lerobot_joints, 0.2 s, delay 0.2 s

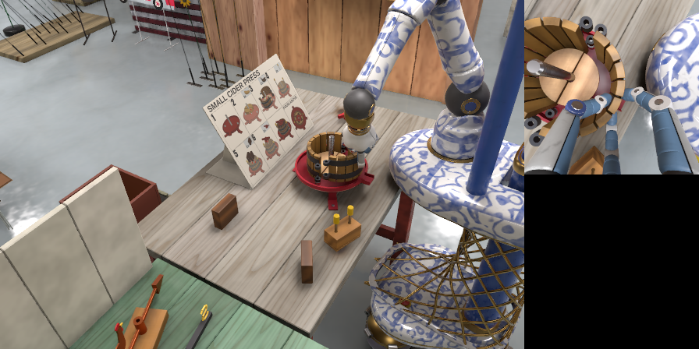R joints -32 19 39 125 -33 64 -96, 251 227 141, 18 -40 -90, -98 -16 -12, 22, tips 0 -8 147, 21 12 147, -22 13 148. Torso joints 520. Base. Camera -268 1154 914, 55 -55 -62, -75 -66 -8
{"j1.pos": -31.6, "j2.pos": 19.1, "j3.pos": 38.9, "j4.pos": 125.4, "j5.pos": -32.8, "j6.pos": 64.1, "j7.pos": -96.0, "grip.pos": 16, "thumb_x.pos": 0.0, "thumb_y.pos": -8.0, "thumb_z.pos": 147.0, "index_x.pos": 20.7, "index_y.pos": 12.1, "index_z.pos": 147.0, "middle_x.pos": -21.9, "middle_y.pos": 12.8, "middle_z.pos": 148.3, "t1.pos": 520.1, "forward.pos": 0.0, "left.pos": 0.0, "turn_left.pos": 0.0}

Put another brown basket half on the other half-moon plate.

{"j1.pos": -32.1, "j2.pos": 20.9, "j3.pos": 38.2, "j4.pos": 125.7, "j5.pos": -34.1, "j6.pos": 62.8, "j7.pos": -94.3, "grip.pos": 5, "thumb_x.pos": 0.0, "thumb_y.pos": 12.9, "thumb_z.pos": 135.1, "index_x.pos": 14.0, "index_y.pos": -6.8, "index_z.pos": 140.1, "middle_x.pos": -12.9, "middle_y.pos": -7.3, "middle_z.pos": 140.1, "t1.pos": 520.2, "forward.pos": 0.0, "left.pos": 0.0, "turn_left.pos": 0.0}
